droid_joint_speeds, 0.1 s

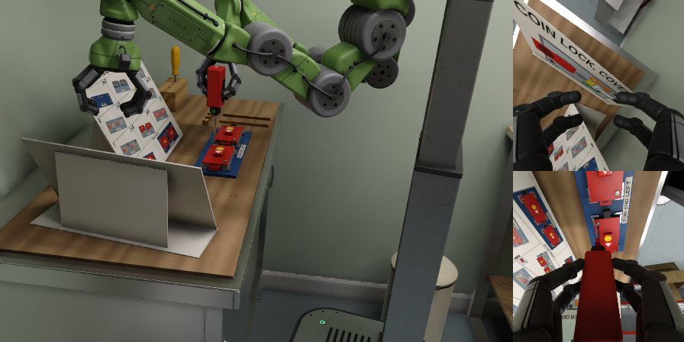R joints -22 4 75 49 147 153 -32, 485 96 195, -5 49 -87, -99 -11 -1, 35, tips 19 -26 146, 18 25 146, -18 25 146, -18 -26 146. L joints 39 40 71 10 119 149 -59, 522 559 265, 11 9 -99, 75 65 14, 45, tips 18 31 131, 18 -30 131, -18 -30 131, -18 29 130. Torso joints 737. Base. Camera -54 1448 621, 26 -87 -41, -95 -32 6

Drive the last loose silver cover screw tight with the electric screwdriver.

[0.01, 0.05, 0.13, -0.12, -0.10, 0.13, -0.09, 0.84, 0.000, 0.000, 0.000, 0.000, 0.000, 0.000, 0.000, 0.000, 0.000, 0.000, 0.000, 0.000, 0.00, -0.01, 0.01, 0.00, 0.00, 0.00, 0.00, 0.65, 0.000, 0.000, 0.000, 0.000, 0.000, 0.000, 0.000, 0.000, 0.000, 0.000, 0.000, 0.000, 0.001, 0.000, 0.000, 0.00]
